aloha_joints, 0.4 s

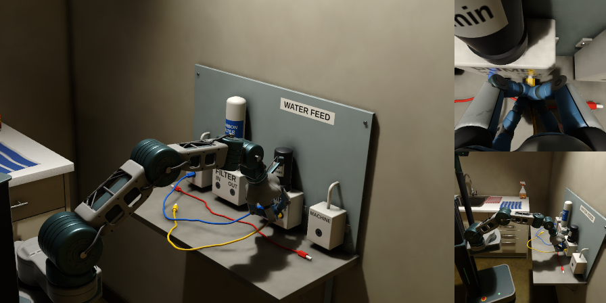R joints 116 -91 49 55 -6 44 133, 582 -392 924, 50 -15 -85, -78 -50 -37, 3, tips 0 -10 151, 5 0 147, 0 12 152, -11 0 153. Torso joints 525. Base. Camera -914 -982 1698, 84 42 -34, 46 -89 4
[2.018, -1.591, 0.856, 0.966, -0.099, 0.770, 2.317, 0.02, 0.000, -0.010, 0.151, 0.005, 0.000, 0.147, 0.000, 0.012, 0.152, -0.011, 0.000, 0.153, 0.525, 0.000, 0.000, 0.000]

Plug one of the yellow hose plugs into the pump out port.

[1.974, -1.552, 0.876, 0.936, -0.097, 0.762, 2.318, 0.00, 0.000, 0.015, 0.131, -0.029, 0.000, 0.115, 0.000, -0.030, 0.110, 0.030, 0.000, 0.110, 0.525, 0.000, 0.000, 0.000]
